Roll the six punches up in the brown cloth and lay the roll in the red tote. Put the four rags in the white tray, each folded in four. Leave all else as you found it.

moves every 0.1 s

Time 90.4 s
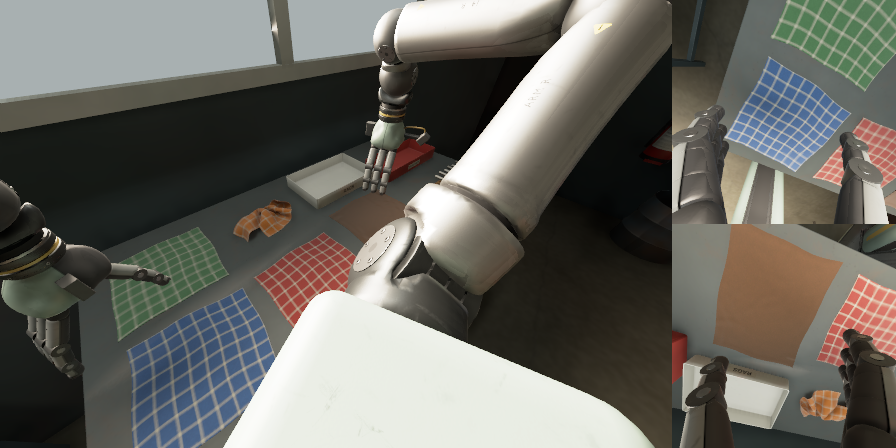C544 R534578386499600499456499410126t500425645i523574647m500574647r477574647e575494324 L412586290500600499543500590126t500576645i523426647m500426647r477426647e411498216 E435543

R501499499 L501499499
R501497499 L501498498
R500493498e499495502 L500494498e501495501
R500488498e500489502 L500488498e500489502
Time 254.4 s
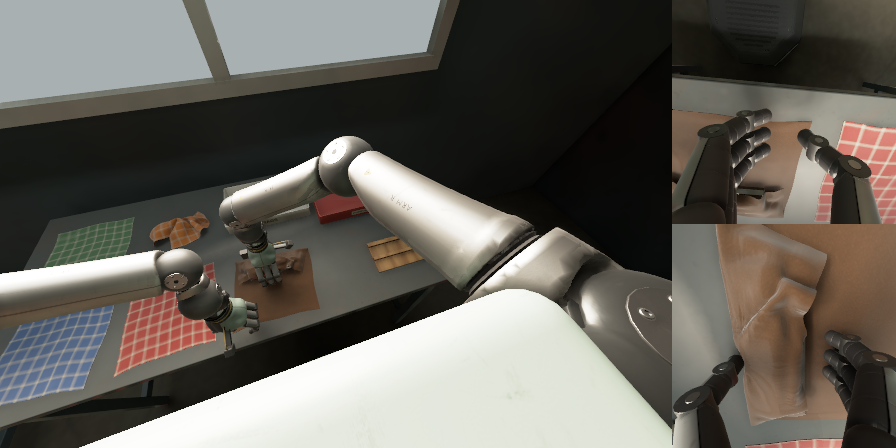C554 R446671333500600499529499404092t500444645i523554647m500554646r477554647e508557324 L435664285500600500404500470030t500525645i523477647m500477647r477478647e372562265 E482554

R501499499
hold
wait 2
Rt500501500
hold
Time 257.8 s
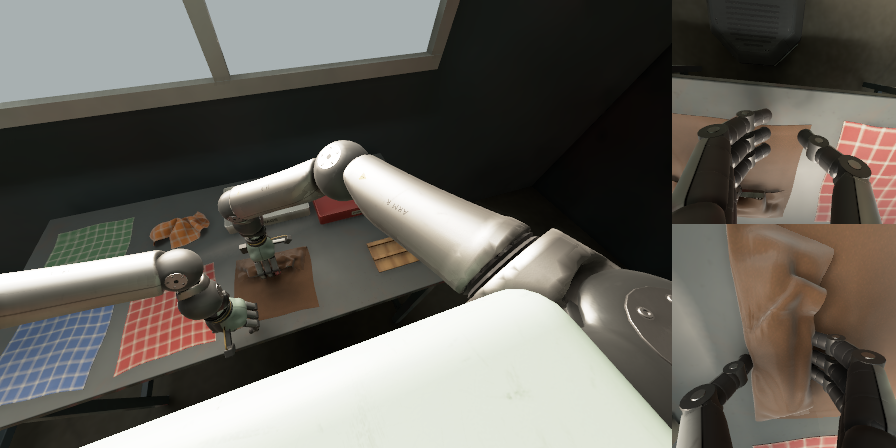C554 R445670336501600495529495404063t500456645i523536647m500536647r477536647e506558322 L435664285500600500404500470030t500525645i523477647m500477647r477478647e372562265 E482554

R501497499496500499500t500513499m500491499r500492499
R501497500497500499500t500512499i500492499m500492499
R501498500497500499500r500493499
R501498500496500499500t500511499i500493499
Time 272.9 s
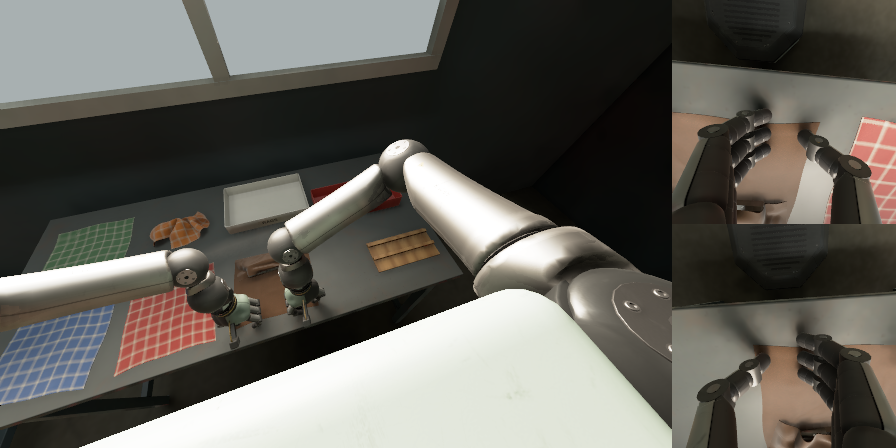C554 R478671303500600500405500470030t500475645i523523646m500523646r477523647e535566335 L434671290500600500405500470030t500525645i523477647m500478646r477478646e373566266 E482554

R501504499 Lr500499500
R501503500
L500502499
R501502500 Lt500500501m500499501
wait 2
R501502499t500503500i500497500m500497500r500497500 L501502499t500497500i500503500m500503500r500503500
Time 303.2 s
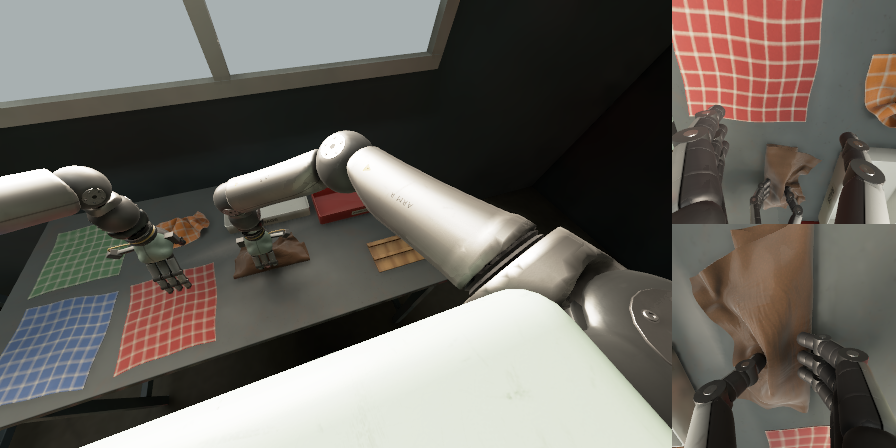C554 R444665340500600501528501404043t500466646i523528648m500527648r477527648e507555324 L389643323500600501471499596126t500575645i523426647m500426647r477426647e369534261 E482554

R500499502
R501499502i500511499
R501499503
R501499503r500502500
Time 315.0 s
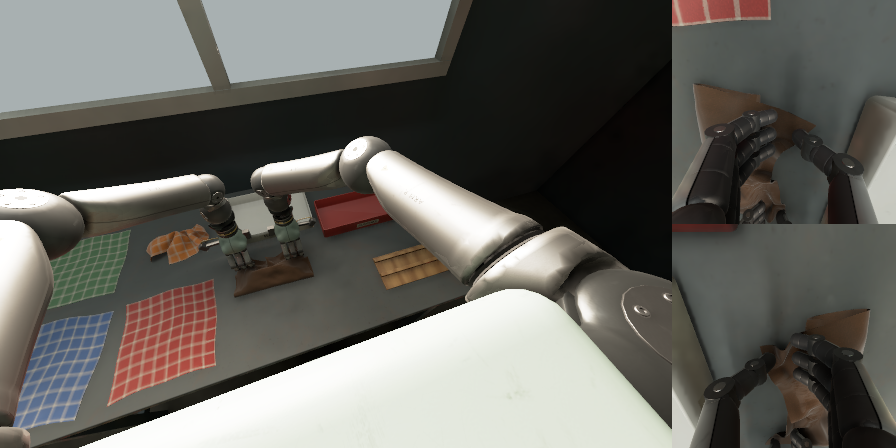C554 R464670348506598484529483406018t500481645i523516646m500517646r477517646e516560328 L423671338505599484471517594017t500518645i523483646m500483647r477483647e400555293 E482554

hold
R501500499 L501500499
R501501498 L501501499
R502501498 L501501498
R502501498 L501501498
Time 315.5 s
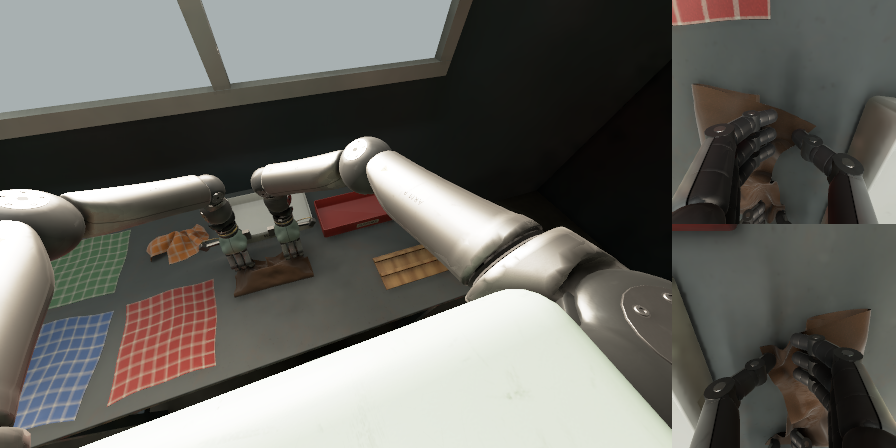C554 R464670349506599484529483406017t500482645i523516646m500517646r477517646e516561328 L423671338505599484471517594017t500518645i523483646m500483647r477483647e400555293 E482554

hold
hold
L501501499499500499500
hold
hold
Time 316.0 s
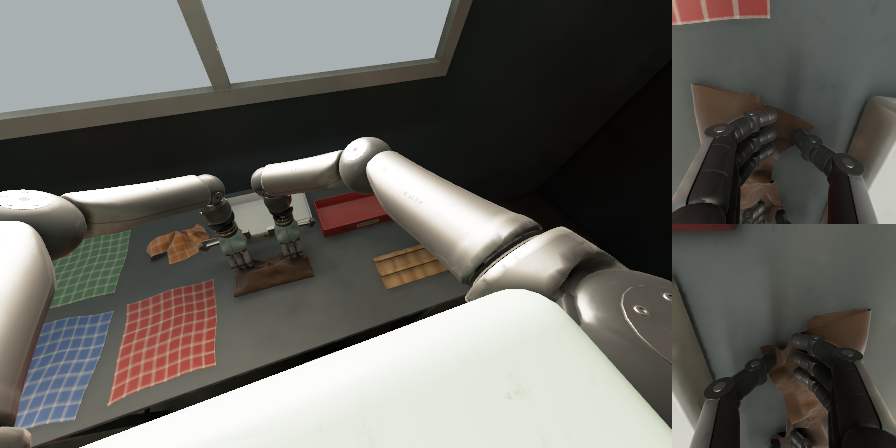C554 R464670349506599484529483406017t500482645i523516646m500517646r477517646e516561328 L423671338506598483471518594017t500518644i523483646m500483647r477483647e400555293 E482554

Rt500498501 Lt500502501
R503501499 L500500498
R505500501 L498500497
R506501502 L497501497t500503501
R507501503 L496500498
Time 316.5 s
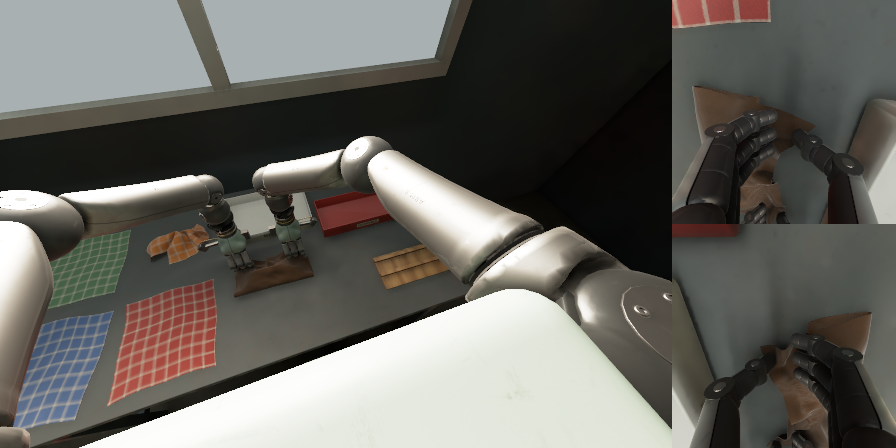C554 R465670349505599484529483406017t500482645i523516646m500517646r477517646e517561329 L423671338506598483471518594017t500518645i523483646m500483647r477483647e399555292 E482554

R507501503 L495500498
R507501503t500497501 L495501497
R507501503 L495501497
R507501503 L495500497
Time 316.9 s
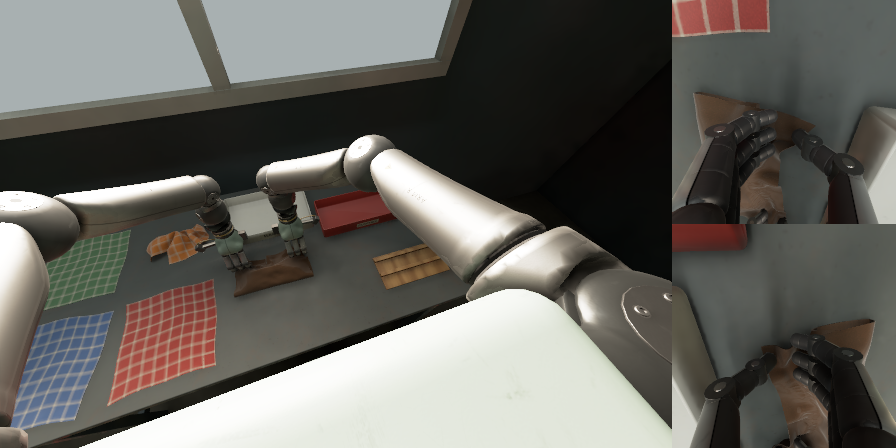C554 R466670351505599484529483406016t500482645i523516646m500517646r477517646e518560330 L421671338506598483471518594017t500518645i523483646m500483647r477483647e398555292 E482554

R507501503 L495500498
R507501503t500496501 L496501498
R507501503 L496501498
R508501503 L496500497t500503501
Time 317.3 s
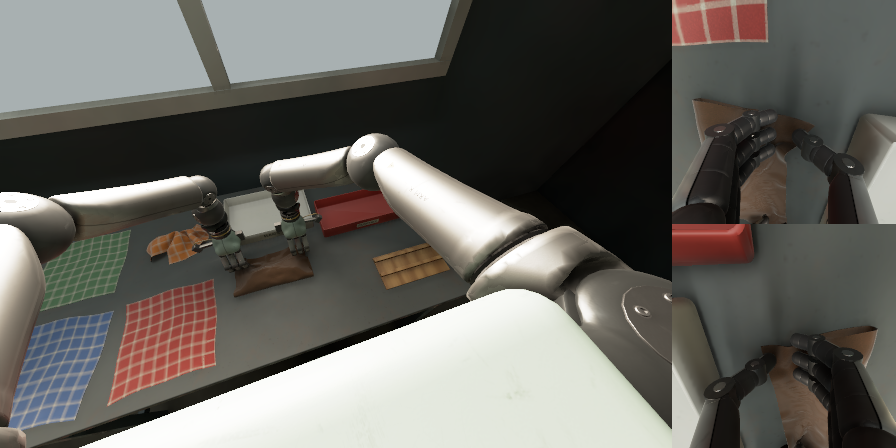C554 R469670353505599484529483406017t500482645i523516646m500517646r477517646e520560330 L419671337506598483471518594017t500518645i523483646m500483647r477483647e397555291 E482554

R508501503 L495500497
R507501503 L495501497
R506501502 L496501498
Rt500496502
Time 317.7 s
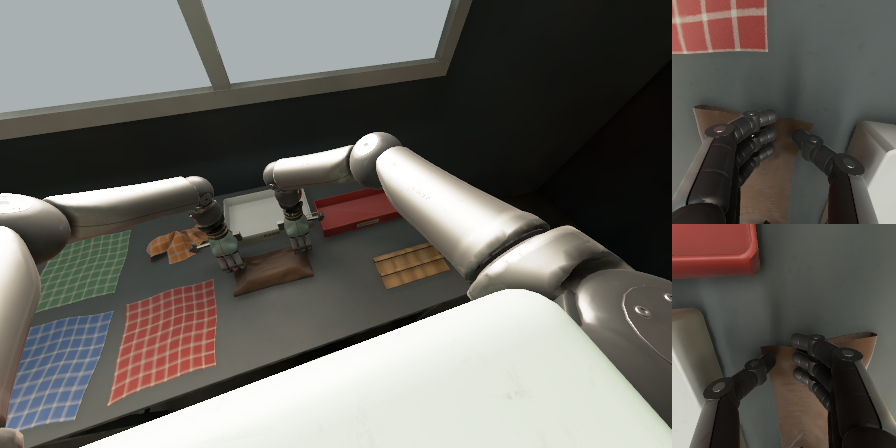C554 R470670354505599484529483406018t500481645i523516646m500517646r477517646e521560331 L417671337506598483471518594018t500519645i523483646m500483647r477483647e396555291 E482554

hold
hold
hold
R502494499t500497501 L501493498
R503487497 L501486497500500501500t500502501
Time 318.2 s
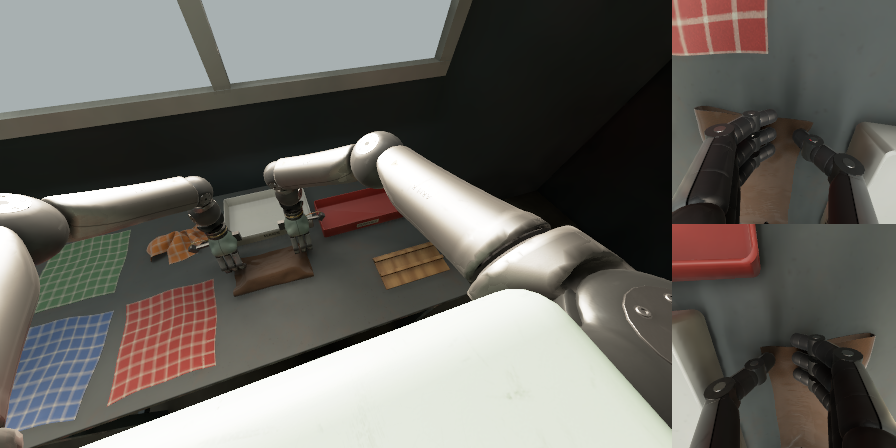C554 R471669354506599484529483406019t500480646i523516646m500517646r477517646e522559331 L416670336506598483471518594019t500520645i523483646m500483647r477483647e396554290 E482554

R503483492502500501500t500500499 L504483494502500501500t500499500
R503483487504500502500t500502499 L506483489504500501500
R504486482505500502500 L508486485505500502500
R503488480506500502500 L509488484506500502500
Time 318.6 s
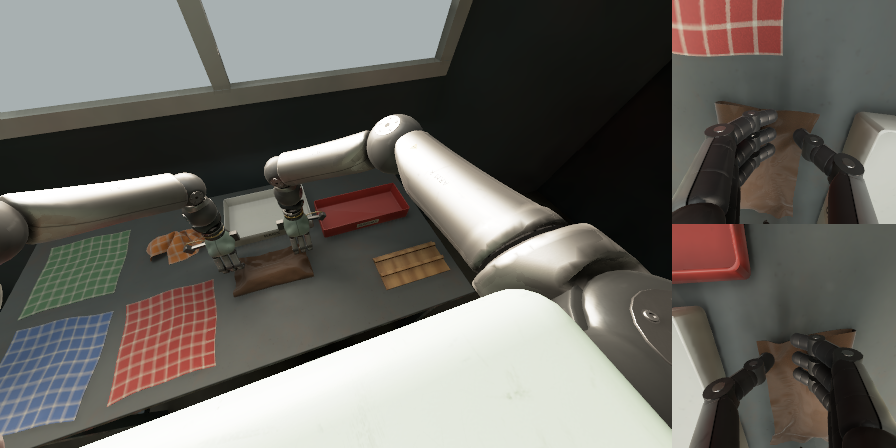C554 R472663350504599489530488405019t500480645i523516646m500517646r477517646e530554335 L418664333504599488471512595019t500520645i523483646m500483647r477483647e389549286 E482554

R503489480506500502500 L509490483506500502500
R503489480506500502500t500501500 L509490484506500502500
R502491483505501502500 L508491486506500502500
R503493486504501502500 L507493488505500501500
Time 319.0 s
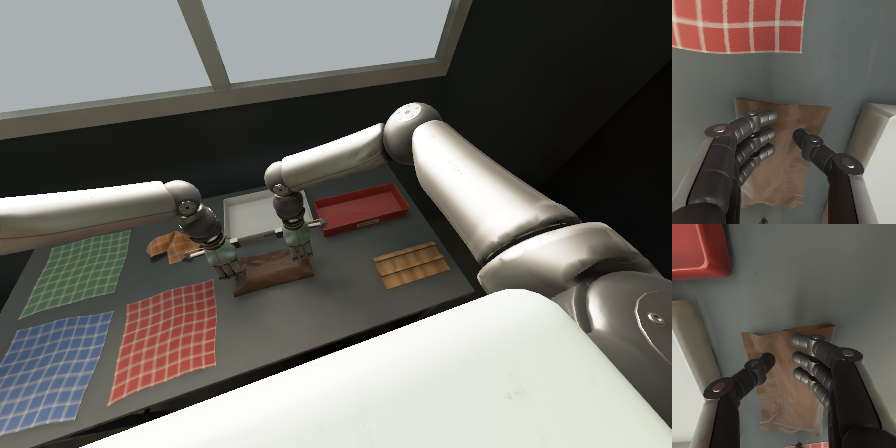C554 R473659342501600498529498404018t500481645i523516646m500517646r477517646e536551337 L422660327501600498470502596018t500519645i523483646m500483647r477483647e383546280 E482554

R502496491502500501500 L504496493
hold
hold
L501500499
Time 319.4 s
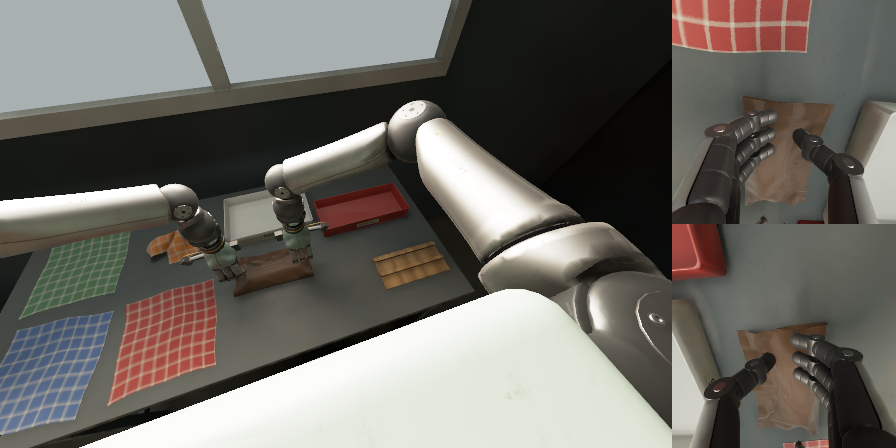C554 R473658340500600500529500404018t500481645i523516646m500517646r477517646e537550337 L422659325501600500470500596018t500519645i523483646m500483647r477483647e381545279 E482554

L501499498500500501500
L501499498
Lt500502501i500495502m500497501r500495502
Lt500516504i500482504m500483504r500482504
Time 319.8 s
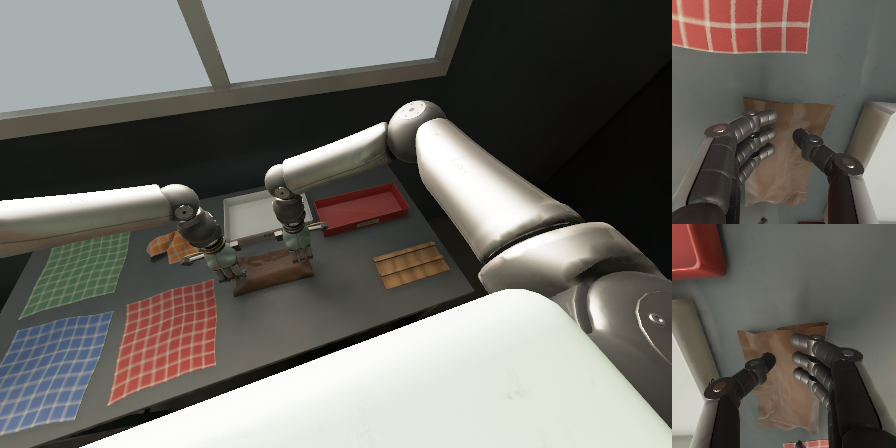C554 R473658340500600500529500404018t500481645i523516646m500517646r477517646e537550337 L422659325500600500470500596018t500519645i523483646m500483647r477483647e381545279 E482554

Lt500536505i500451503m500463505r500451502
Lt500547501i500432491m500452500r500432490
Lt500542497i500440484m500458496r500440484
Lt500528495i500463483
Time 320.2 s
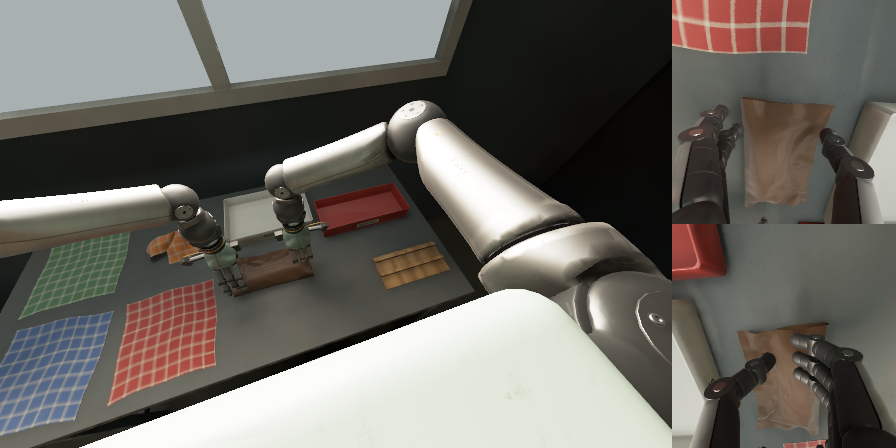C554 R473658340500600500529500404018t500481645i523516646m500517646r477517646e537550337 L422659325500600500470500596103t500559650i523420645m500438650r477421644e381545279 E482554

Lt500517495i500483489r500483490
Lt500510496i500488491r500490493
Lt500505498i500492494m500498499r500492494
Rt500497501i500505502m500503501r500504502 Li500494495r500493494
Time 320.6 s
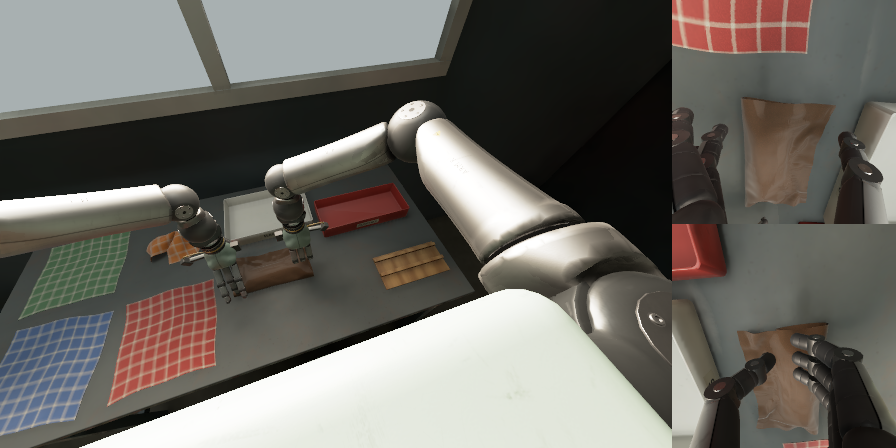C554 R473658340500600500529500404018t500481645i523516646m500517646r477517646e537550337 L422659325500600500470500596126t500575645i523401632m500427647r477402633e381545279 E482554

Rt500484505i500518504m500517505r500518504 Li500497497
Rt500464505i500549502m500537505r500549502
Rt500454501i500568490m500548500r500568490
Rt500458497i500561484m500542496r500560484
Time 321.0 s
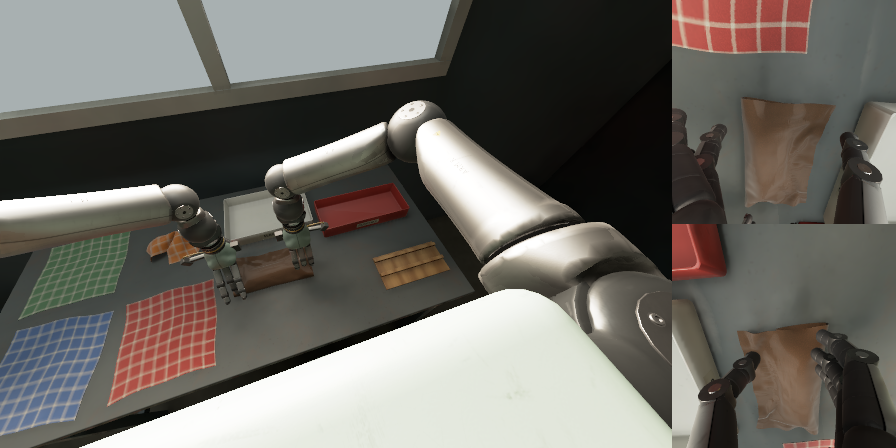C554 R473658340500600500529500404075t500455651i523558651m500548652r477558651e537550337 L422659325500600500470500596126t500576645i523398629m500426646r477398629e381545279 E482554

Rt500472495
Rt500483495i500517490r500517490
Rt500490496i500511492m500504498r500511492
Rt500495498i500509493r500508494
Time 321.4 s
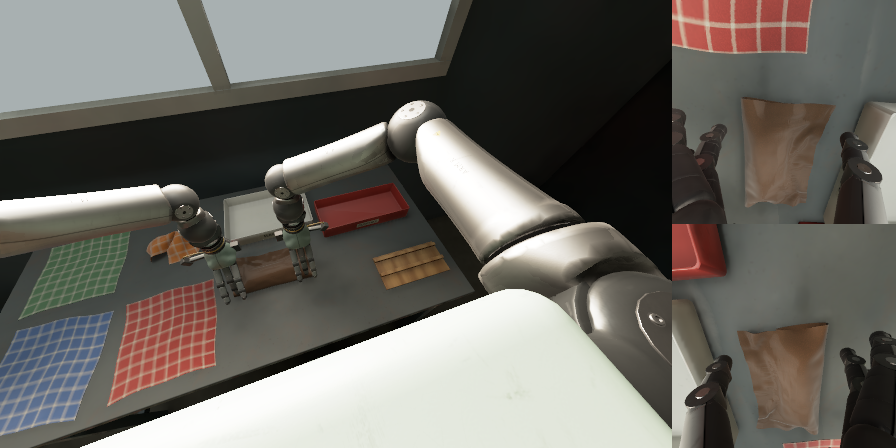C554 R473658340500600500529500404126t500427646i523596634m500573647r477596634e537550337 L422659325500600500470500596126t500576645i523398629m500426646r477397629e381545279 E482554

Rt500501499m500497499r500507495 Lt500496500m500504500
R501500499t500506500m500494500 L501500499t500493500m500507500
R501501499t500509500m500491500 L501501499t500490500m500510500
R501502499t500510500m500490500 L501502500t500489500m500510500
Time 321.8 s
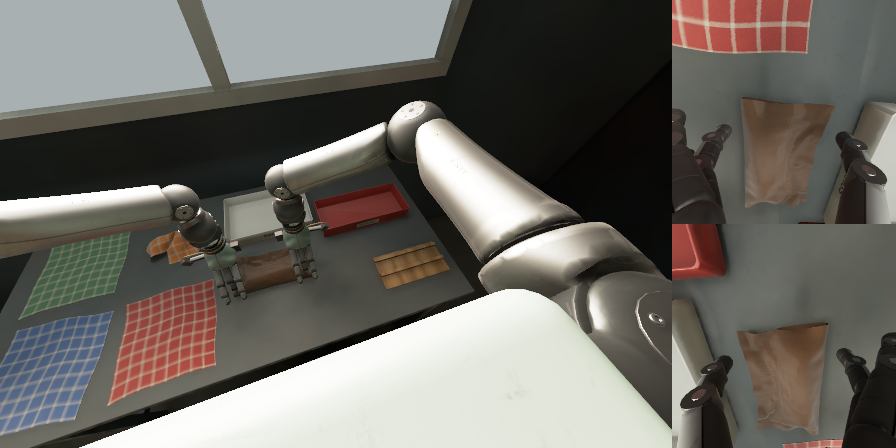C554 R473658340500600500529500404121t500430645i523602630m500569647r477602629e537550337 L422659325500600500470500596122t500571645i523398629m500431647r477397629e381545279 E482554

Rt500509500m500489500 Lt500490500m500511500
R501501499t500508500m500489500 L501501499t500492500m500511500
R501501499t500506500m500489500 L501501499t500494499m500511500
R501501499t500506499m500489500 L501501499t500494499m500512500
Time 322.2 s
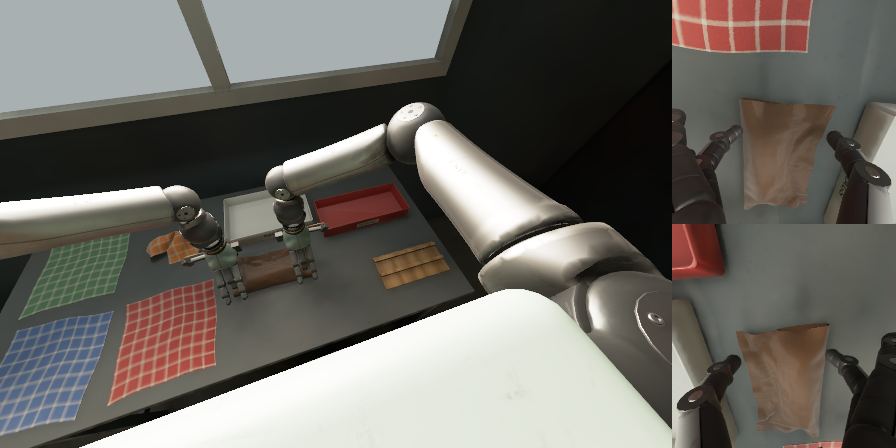C554 R473659340500600500529500404096t500441646i523602629m500554647r477603629e537551337 L422660325500600500470500596096t500559646i523398629m500446647r477397629e382546279 E482554

R500501499t500506499m500489500 L501501499t500494499m500512500
R500502499t500507499m500489500 L501501499t500493500m500512500
Rt500508500m500488500 L501501499t500492500m500511500
R501501499t500509500m500488500 L501501500t500491500m500512500
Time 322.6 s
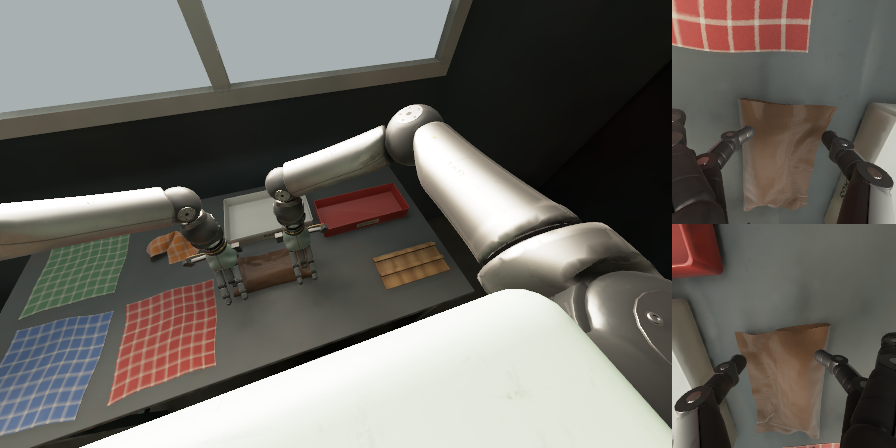C554 R472660340500600500529500404076t500447645i523602629m500541647r477603629e537552337 L422661325500600500470500596075t500553645i523398629m500460647r477397629e382547280 E482554

R501501499t500509500m500488500 L501501500t500490500m500512500
R501501499t500509500m500488500 L501501499t500490500m500512500
R501501500t500509500m500488500 L500501499t500491500m500511500
R501501500t500509500m500494500 L500501500t500491500m500505500
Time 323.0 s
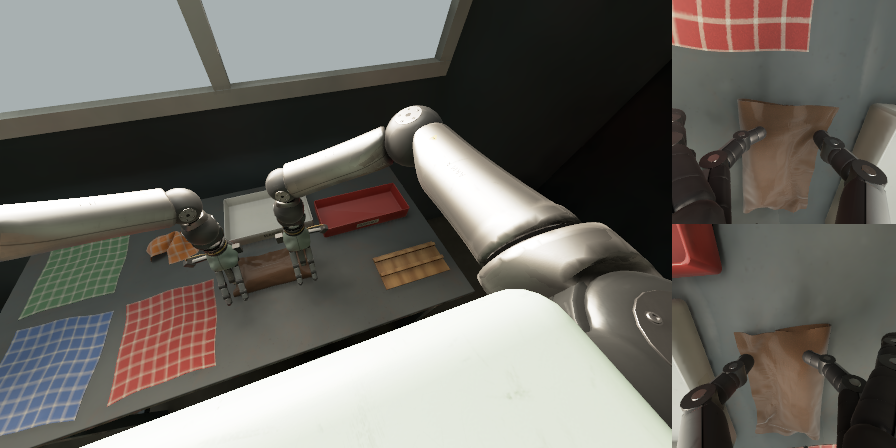C554 R472661340500600500529500404053t500457645i523602629m500528647r477603629e537552337 L422662325500600500471500596052t500543645i523398629m500473647r477397629e382547280 E482554

R501501499t500510500m500495500 L501501500t500490500m500504500
R501501499t500511500 L501501499t500489500
R501501499t500512500 L501501499t500488500
R501501499t500505500m500498500 L501501500t500498499m500505499r500500501
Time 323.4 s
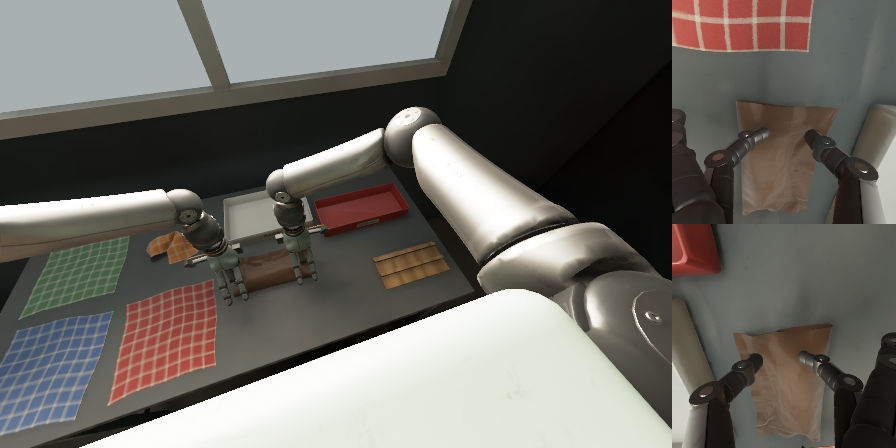C554 R472661340500600500529500404037t500468645i523602629m500523647r477603629e536553337 L422663325500600500470500596037t500532645i523398629m500477647r477397629e382548280 E482554

R501501499t500507498i500498502m500488496r500498502 L501501500t500491498i500501501m500516495r500502502
R501502500t500502500i500500499m500500499r500499500 L501501499t500498500i500499500m500499500r500500501
Rt500505500m500502500 L501501499t500496500m500496501
R500501499t500507498i500499500m500495498r500499500 L501501499m500496501
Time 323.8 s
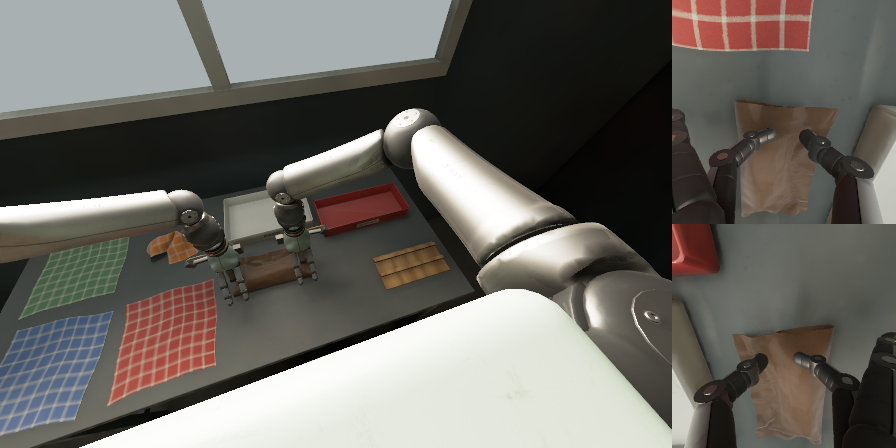C554 R472662340500600500529500404029t500473645i523600631m500519645r477600632e536553337 L422664326500600500470500596028t500527645i523396628m500481646r477397629e382548280 E482554

R500501498t500515495i500498501m500480492r500499501 L501501499t500497500i500501501m500496501
R501502498t500501500i500504497m500503501r500504496 L501501499
R501501499i500507494r500504496 L501501499r500498498
R501501500 L501501499
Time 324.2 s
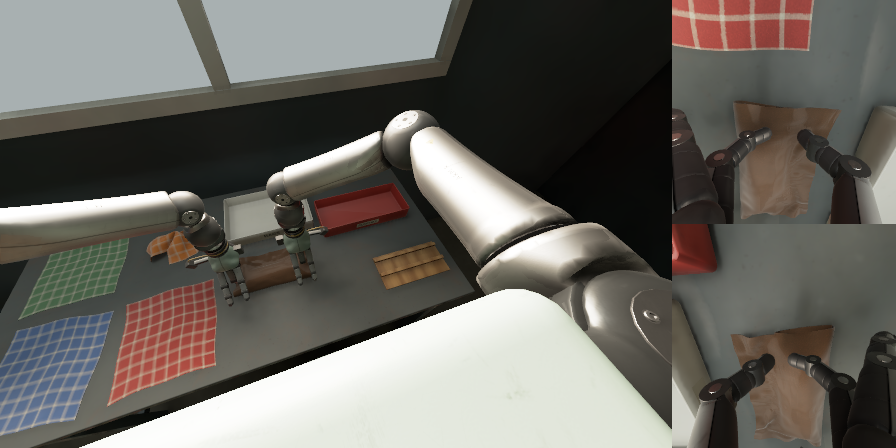C554 R472663340500600500529500404019t500479643i523599633m500516645r477598633e536554337 L422665326500600500470500596029t500524645i523397629m500478647r477399631e383549280 E482554

R501501499i500504496r500504496 L501501500
R501501499i500501499r500504496 L501501500
R500501499 L501501499
R500501499 L501501499
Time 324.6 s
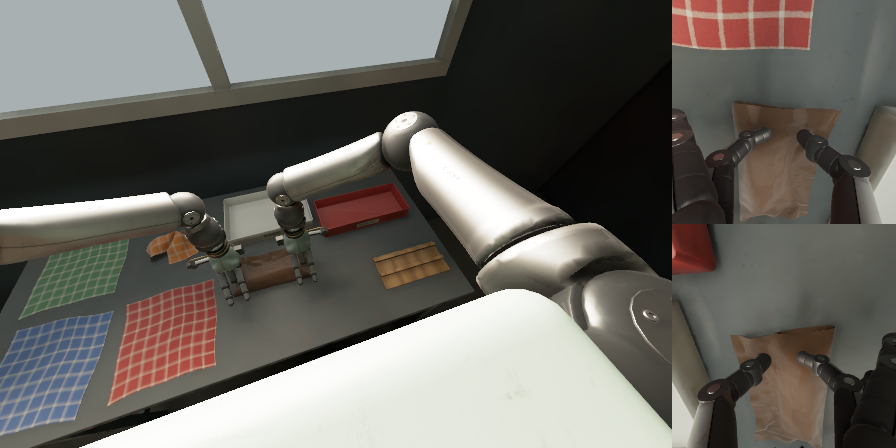C554 R472664340500600500529500404028t500476645i523603629m500522646r477597634e536554336 L422665326500600500470500596029t500524644i523397629m500478647r477399631e383549280 E482554

R501501499 L500501499
R501501500r500504496 L500501500
R501501500
hold
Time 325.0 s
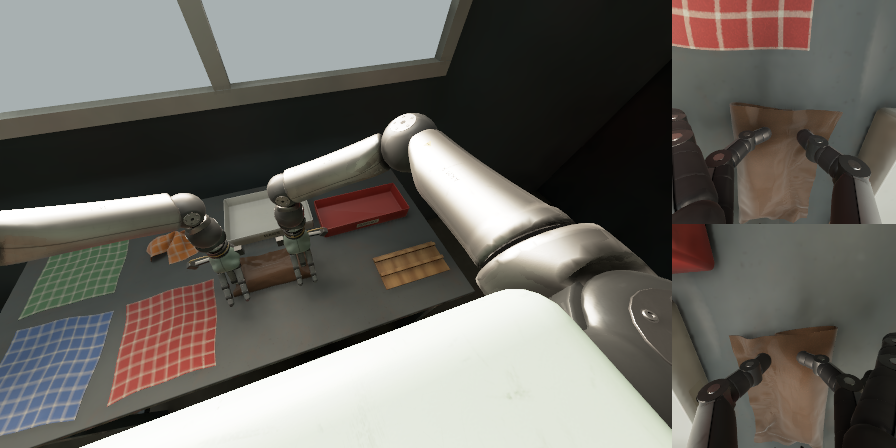C554 R472665340500600500529500404028t500476645i523603629m500522646r477597634e535555336 L422666326500600500470500596029t500524644i523397629m500478647r477399631e383550281 E482554

hold
Rr500504497
hold
R501501499 L501502499
R501505499r500504496 L501506499
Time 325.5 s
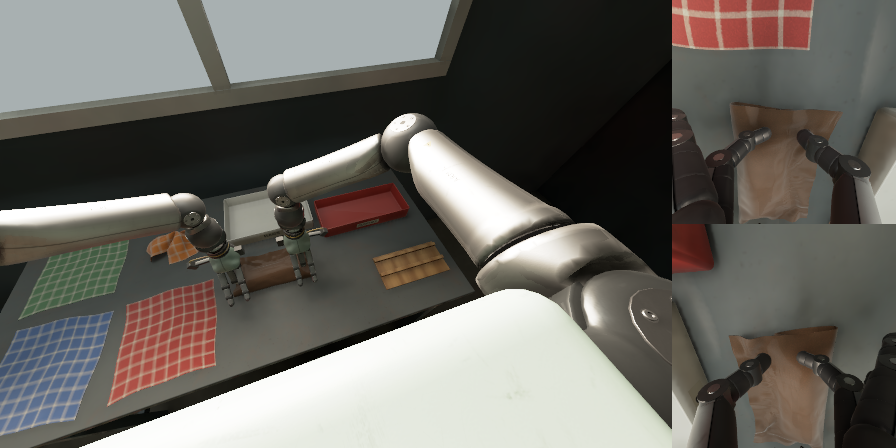C554 R472665340500600500529500404028t500476645i523603629m500522646r477599632e535555336 L422667326500600500470500596029t500524644i523397629m500478647r477399631e383550281 E482554

R501509499501499500500 L501508499
R501509499r500504497 L501508499
R501506499500500500500 L501506499
hold
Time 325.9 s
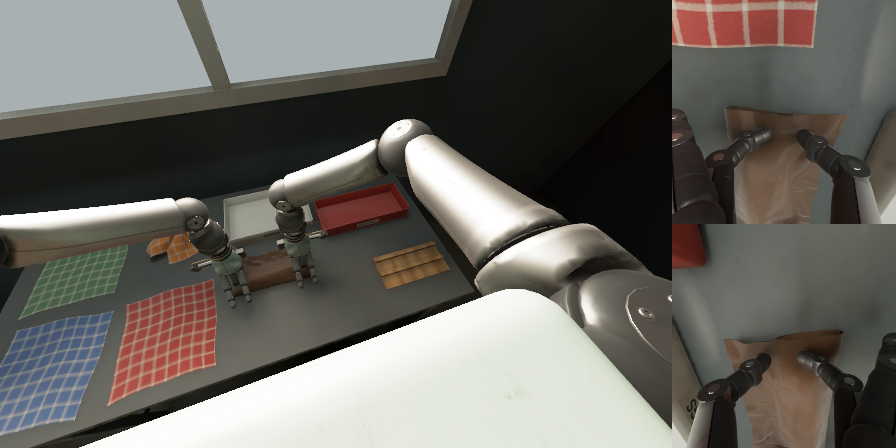C554 R472669340500600500530500405029t500476645i523603629m500522646r477601630e535557336 L422670326500600500471500596029t500524644i523397629m500478647r477399631e384552281 E482554

Rr500501499
hold
hold
R501500499 L501500499
R501503499 L501503499
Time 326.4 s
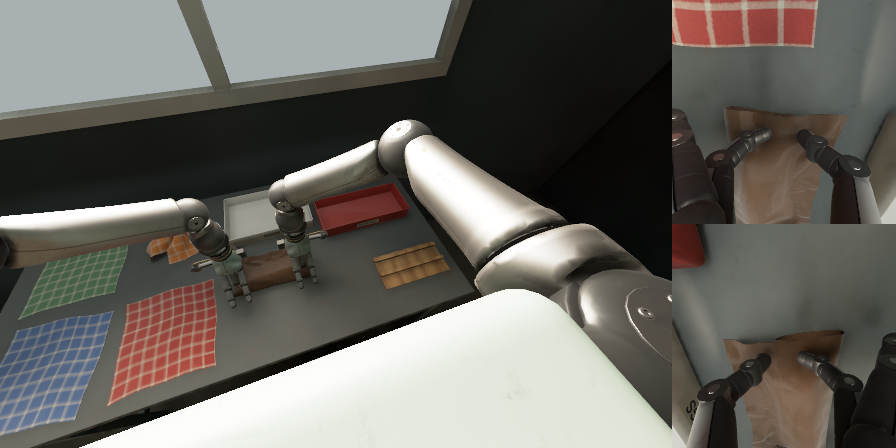C554 R472669340500600500530500405029t500476645i523603629m500522646r477602629e534557336 L422671326500600500470500596029t500524644i523397629m500478647r477399631e384553281 E482554

R501505499 L501504499
R501504500 L501504499
R501503499 L501504499
R501504499 L501504499
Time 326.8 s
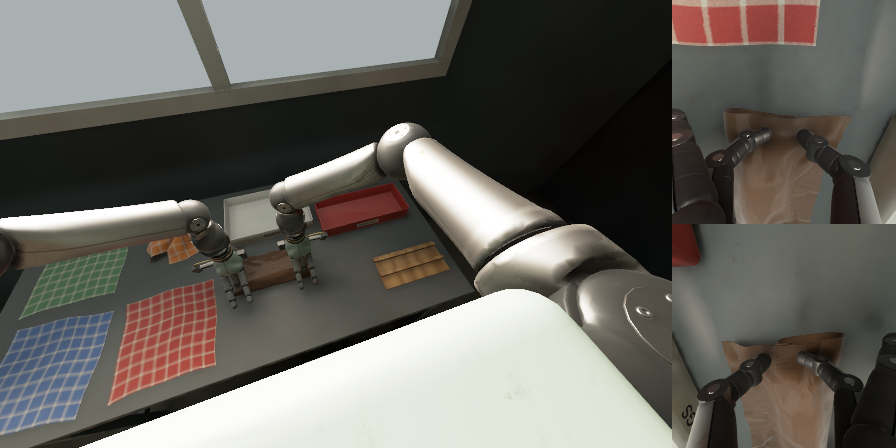C554 R472671340500600500530500405028t500476645i523603629m500522646r477602629e534559336 L422672326500600500470500596028t500524644i523397629m500478646r477399631e384554282 E482554

hold
R501502500 L500502500m500500501r500498498
Lt500495499i500502501m500507499r500500499
Rm500502502 Lt500490497i500505504m500514496r500503502
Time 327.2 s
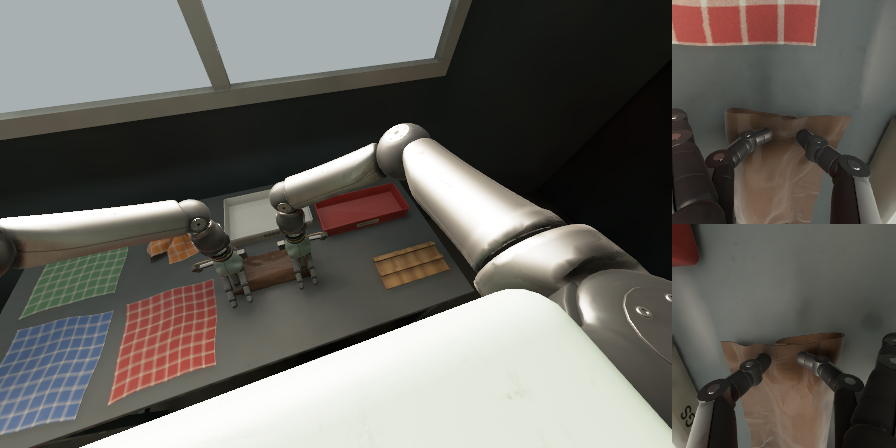C554 R472671340500600500530500405028t500476645i523603629m500522646r477602629e534559336 L422672326500600499470501596023t500522644i523399630m500481645r477401632e384554282 E482554

Rt500501500m500501501 Lt500489497i500506505m500516495r500506505
Rt500505499i500497502m500493499r500498502 Lt500493498i500506505m500509497r500506504
Rt500510497i500494505m500486496r500494505 Lt500497500i500506505m500501501r500504503
Rt500511497i500494505m500484495 Lt500500501i500506505m500497503
